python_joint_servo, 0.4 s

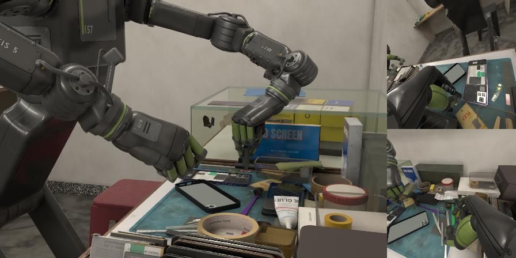R joints 107 86 -147 124 33 -6 90, 370 -243 135, 0 65 -76, 100 0 0, 16, tips 17 25 107, 17 69 108, 6 44 74, -10 40 66, -21 39 59. L joints 73 17 -94 63 -62 86 78, 433 56 89, -8 4 -100, 81 58 -4, 2, tips 17 -34 124, 16 -56 126, 6 -45 62, -10 -44 55, -20 -38 54. Torso joints 448. Base. Camera 609 -901 349, -29 93 -21, 95 30 -1
right.servo_j([1.872, 1.499, -2.561, 2.162, 0.569, -0.102, 1.578])
right.gripper.move(0.016)
right.move_thumb(0.017, 0.025, 0.107)
right.move_index(0.017, 0.069, 0.108)
right.move_middle(0.006, 0.044, 0.074)
right.move_ring(-0.010, 0.040, 0.066)
right.move_little(-0.021, 0.039, 0.059)
left.servo_j([1.279, 0.298, -1.634, 1.097, -1.083, 1.509, 1.364])
left.gripper.move(0.002)
left.move_thumb(0.017, -0.034, 0.124)
left.move_index(0.016, -0.056, 0.126)
left.move_middle(0.006, -0.045, 0.062)
left.move_ring(-0.010, -0.044, 0.055)
left.move_little(-0.020, -0.038, 0.054)
torso.move(0.448)
base.move(0.000, 0.000, 0.000)

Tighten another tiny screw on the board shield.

right.move_middle(0.006, 0.044, 0.073)
right.move_little(-0.021, 0.040, 0.059)
left.servo_j([1.272, 0.292, -1.636, 1.088, -1.086, 1.505, 1.357])
left.gripper.move(0.000)
left.move_thumb(0.018, -0.052, 0.118)
left.move_index(0.020, -0.036, 0.118)
left.move_little(-0.020, -0.038, 0.055)
